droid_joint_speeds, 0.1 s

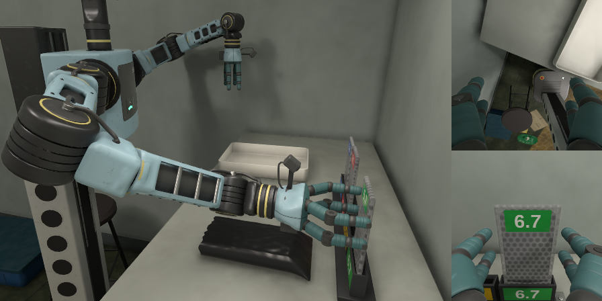R joints 78 84 -109 112 -33 -57 -147, 568 -476 135, 93 -37 -1, -37 -93 1, 93, tips 19 -55 131, 19 55 131, -19 55 131, -19 -55 131. L joints 116 63 -93 102 -74 107 -49, 443 300 245, 0 0 -100, 0 -100 0, 112, tips 19 66 131, 19 -66 131, -19 -66 131, -19 66 131. Torso joints 641. Base. Camera 312 -908 412, 8 94 -34, 100 -9 0

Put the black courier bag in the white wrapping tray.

[-0.01, 0.08, 0.06, 0.38, 0.40, -0.34, 0.07, 0.17, 0.000, 0.000, 0.000, 0.000, 0.000, 0.000, 0.000, 0.000, 0.000, 0.000, 0.000, 0.000, 0.00, 0.00, 0.00, 0.00, 0.00, 0.00, 0.00, 0.00, 0.000, 0.000, 0.000, 0.000, 0.000, 0.000, 0.000, 0.000, 0.000, 0.000, 0.000, 0.000, 0.000, 0.000, 0.000, 0.00]
